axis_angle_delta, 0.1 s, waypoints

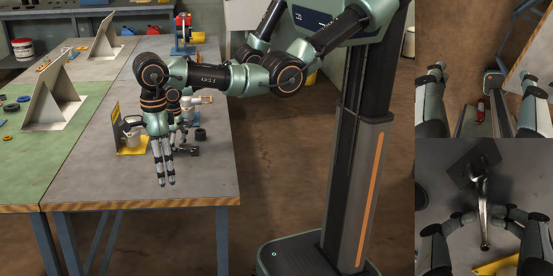R 509 -275 5, -3 3 -100, 73 69 0, 21, tips 0 -20 130, 12 18 131, -12 18 131. L 657 238 258, 0 0 -100, 0 -100 0, 126, tips 0 75 145, 12 -74 147, -12 -74 147. Base. Camera 769 1051 745, -25 -85 -46, -95 30 -4

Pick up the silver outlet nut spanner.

right position: -0.5 0.5 -0.2; rotation: 0.01 0.06 1.00 1.1; thumb: 0.0 0.1 0.0; index: 0.0 0.0 0.0; middle: 0.0 0.0 0.0
left position: 0.0 -0.1 0.0; rotation: -0.15 -0.99 -0.02 0.1
base: 0.0 0.0 0.0
